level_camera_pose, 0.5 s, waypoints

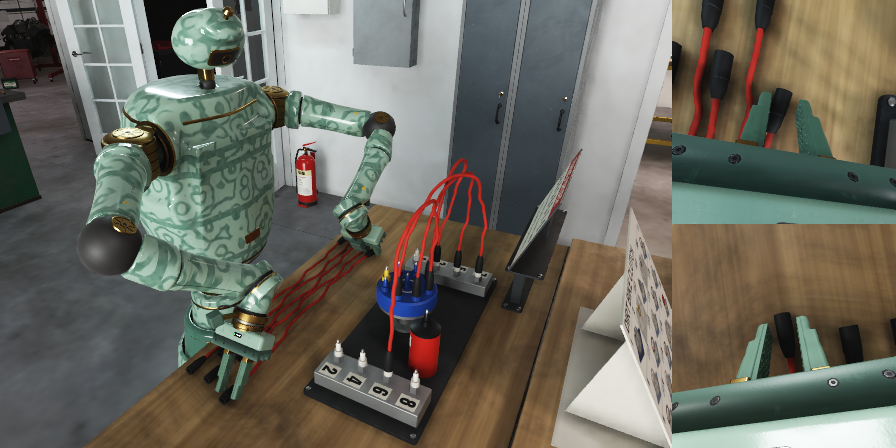R -220 688 656, -29 82 -50, -87 -1 49, 27. L 91 689 1175, 31 82 47, 84 -1 -54, 27. Base. Camera 709, -1 46 89, 100 2 0
R445672414471582450413499549027 L523672544531582547584499446027 B500500500

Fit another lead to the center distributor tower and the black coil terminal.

R445674414471582450413499549028 L523674544
